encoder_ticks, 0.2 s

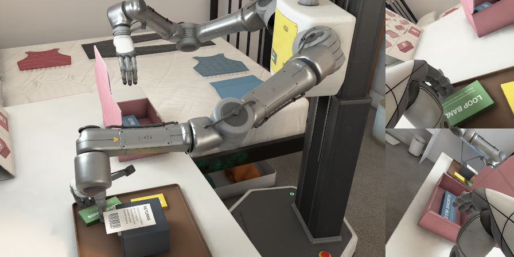R joints 50 39 -20 99 93 -94 -39, 635 -149 918, 0 9 -100, -7 99 9, 104, tips 7 -23 126, 25 126 126, 7 126 128, -11 126 123. L joints 61 47 -32 37 97 -85 -67, 743 442 809, -10 -8 -99, -46 89 -2, 66, tips 12 -10 134, 25 -92 136, 7 -92 135, -11 -93 131. Torso joints 629. Base. Camera 632 1354 1578, -13 -85 -51, -99 14 1
2619,2488,1815,3169,3105,979,1605,104,7,-23,126,25,126,126,7,126,128,-11,126,123,2741,2584,1689,2470,3149,1077,1290,66,12,-10,134,25,-92,136,7,-92,135,-11,-93,131,629,0,0,2048

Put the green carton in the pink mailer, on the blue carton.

2619,2488,1815,3170,3106,979,1605,104,8,-23,126,25,126,126,7,126,128,-11,126,123,2742,2577,1688,2456,3144,1082,1277,56,13,-16,134,25,-86,136,7,-85,135,-11,-86,131,629,0,0,2048
